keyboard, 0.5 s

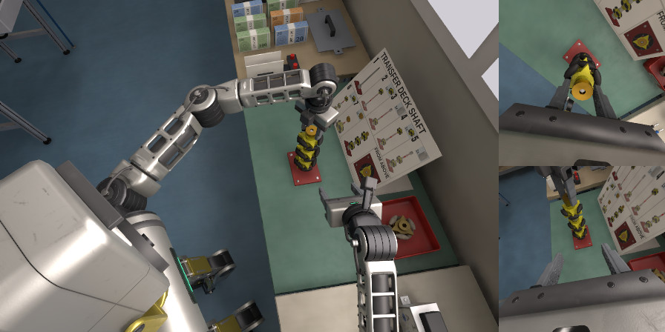R 173 676 261, -8 65 76, 99 0 11, 71. L 131 712 467, 0 100 0, 66 0 -75, 43. Base. Camera 958, -7 89 45, 100 8 0

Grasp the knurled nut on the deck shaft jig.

L> q58
